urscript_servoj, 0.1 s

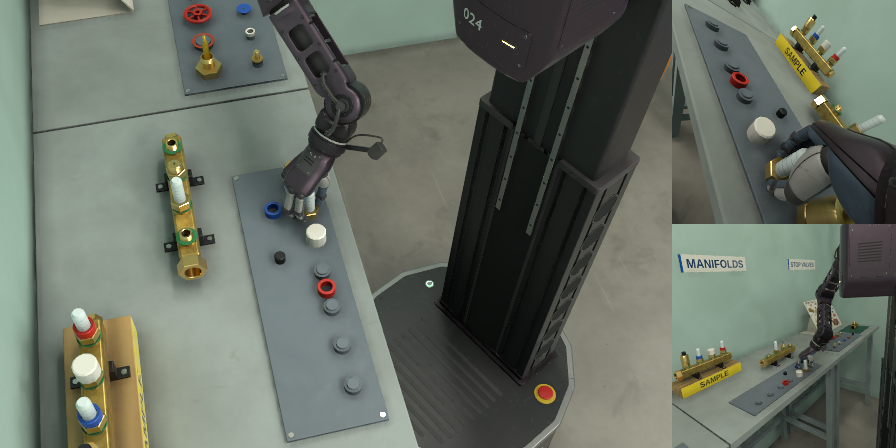R joints 36 54 -114 113 -23 -62 113, 278 -184 20, 0 0 -100, 100 6 0, 24, tips 13 21 104, 20 57 105, 5 57 105, -9 34 51, -17 34 46. Torso joints 850. Base. Camera 786 499 1123, -38 -46 -80, -77 63 0
servoj([0.6350, 0.9491, -1.9883, 1.9786, -0.4083, -1.0753, 1.9639])
rq_move(179)
set_thumb([0.013, 0.021, 0.104])
set_index([0.020, 0.057, 0.105])
set_middle([0.005, 0.057, 0.105])
set_ring([-0.009, 0.034, 0.051])
set_little([-0.017, 0.034, 0.046])
set_torso([0.850])
set_base([0.000, 0.000, 0.0000])

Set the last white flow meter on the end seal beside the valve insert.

servoj([0.6374, 0.9520, -1.9879, 1.9842, -0.4057, -1.0766, 1.9607])
rq_move(226)
set_thumb([0.014, 0.038, 0.100])
set_index([0.019, 0.049, 0.103])
set_middle([0.005, 0.049, 0.102])
set_ring([-0.009, 0.034, 0.050])
set_little([-0.017, 0.033, 0.045])
set_base([0.000, 0.000, 0.0006])
